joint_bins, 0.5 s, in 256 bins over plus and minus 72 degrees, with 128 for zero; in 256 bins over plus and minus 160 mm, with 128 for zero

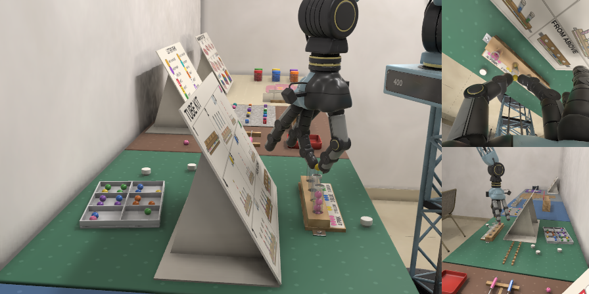R joints -30 30 -8 122 8 30 91, 557 212 112, -1 -1 -100, 26 -97 0, 8, tips 0 -17 176, 30 115 164, 0 15 178, -30 115 164. Torso joints 499. Base. Camera 1054 1055 402, -31 -91 -27, -95 32 1

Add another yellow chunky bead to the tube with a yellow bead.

128 129 128 127 128 127 128 0 128 128 128 128 128 128 128 128 128 128 128 128 128 128 128 128
